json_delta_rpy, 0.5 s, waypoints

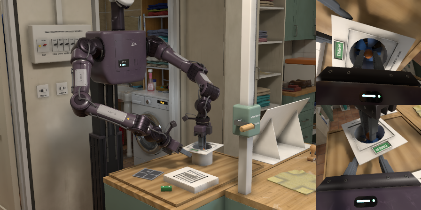R 504 38 71, 17 80 -57, 98 -21 0, 55. L 532 126 79, 0 0 -100, -36 93 0, 24. Base. Camera 1708 -1192 648, -74 65 -20, 66 75 -2

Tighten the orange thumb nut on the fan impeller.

{"right": {"position": {"x": 0.2, "y": 0.1, "z": -0.1}}, "left": {"position": {"x": -0.6, "y": -0.8, "z": -1.0}, "rotation": {"roll": 0.0, "pitch": -0.3, "yaw": -62.3}, "grip": 0.00}}
